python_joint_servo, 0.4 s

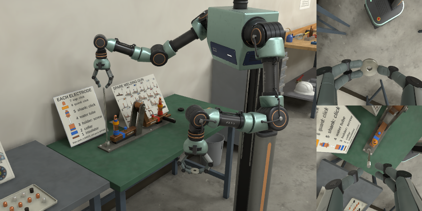R joints 48 20 62 14 -111 -164, 616 -408 393, 0 0 -100, -90 44 0, 26, tips 0 -23 146, 12 21 146, -12 21 147. L joints -1 21 105 21 -103 -25, 412 333 236, 0 0 -100, -86 51 0, 28, tips 0 25 130, 12 -21 131, -12 -20 131. Torso joints 935. Base. Camera 906 1332 940, -31 -88 -36, -94 33 -1
right.servo_j([0.835, 0.351, 1.076, 0.252, -1.932, -2.856])
right.gripper.move(0.026)
right.move_thumb(0.000, -0.023, 0.146)
right.move_index(0.012, 0.021, 0.146)
right.move_middle(-0.012, 0.021, 0.147)
left.servo_j([-0.014, 0.363, 1.840, 0.370, -1.805, -0.444])
left.gripper.move(0.028)
left.move_thumb(0.000, 0.025, 0.130)
left.move_index(0.012, -0.021, 0.131)
left.move_middle(-0.012, -0.020, 0.131)
torso.move(0.935)
base.move(0.000, 0.000, 0.000)

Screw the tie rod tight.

right.servo_j([0.801, 0.340, 1.036, 0.245, -1.855, -2.906])
right.gripper.move(0.013)
right.move_thumb(0.000, -0.017, 0.145)
right.move_index(0.012, 0.017, 0.146)
right.move_middle(-0.012, 0.017, 0.146)
left.gripper.move(0.013)
left.move_thumb(0.000, 0.009, 0.122)
left.move_index(0.012, -0.008, 0.124)
left.move_middle(-0.012, -0.007, 0.125)
